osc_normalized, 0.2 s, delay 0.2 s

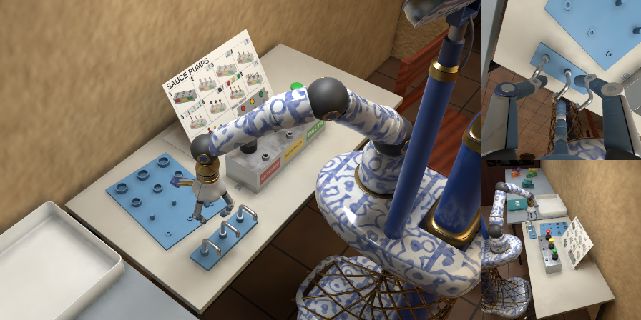R 369 400 954, 0 -1 -100, 6 -100 1, 50, tips 0 -33 146, 28 16 146, -28 17 146. Base. Camera -317 1070 2153, 45 -53 -72, -77 -64 -1

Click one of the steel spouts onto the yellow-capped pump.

[-0.008, 0.045, -0.052, -0.010, -0.007, -0.014, 0.30, 0.000, 0.000, 0.000, 0.000, 0.000, 0.000, 0.000, 0.000, 0.000, 0.000, 0.000, 0.000]
